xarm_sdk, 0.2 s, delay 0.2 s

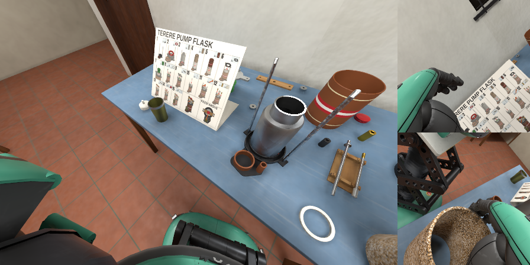R 235 -386 163, 0 0 -100, -6 100 0, 96, tips 15 -17 120, 21 115 118, 4 113 122, -12 110 120, -29 107 101. L 431 370 471, 30 -21 -93, -76 54 -36, 96, tips 15 12 123, 21 -106 124, 4 -106 125, -13 -107 122, -28 -104 102. Base. Head 19 41. Camera 178 27 449, 53 24 -81, 31 -95 -8
right.set_servo_cartesian([234.8, -385.9, 162.9, -179.9, -0.2, -176.4])
right.set_gripper_position(850)
right.move_thumb(15.4, -17.3, 119.6)
right.move_index(21.4, 114.8, 118.3)
right.move_middle(3.9, 113.3, 122.3)
right.move_ring(-12.5, 109.9, 120.1)
right.move_little(-28.5, 106.9, 100.6)
left.set_servo_cartesian([431.4, 370.4, 471.1, -158.9, 0.2, -125.3])
left.set_gripper_position(850)
left.move_thumb(15.1, 12.0, 123.1)
left.move_index(21.1, -105.7, 124.2)
left.move_middle(4.0, -106.2, 125.3)
left.move_ring(-12.5, -106.9, 121.5)
left.move_little(-28.1, -104.4, 102.2)
base.move(0.0, 0.0, 0.0)
head.move(18.9, 41.3)

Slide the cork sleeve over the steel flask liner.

right.set_servo_cartesian([234.9, -385.9, 192.8, -179.9, -0.3, -176.5])
right.move_thumb(14.3, -1.6, 123.3)
right.move_index(21.0, 106.1, 121.7)
right.move_middle(4.7, 100.7, 124.7)
right.move_ring(-12.6, 106.7, 121.1)
right.move_little(-28.5, 106.4, 101.3)
left.set_servo_cartesian([431.5, 370.8, 471.0, -158.9, 0.2, -125.3])
base.move(0.1, 0.0, 0.0)
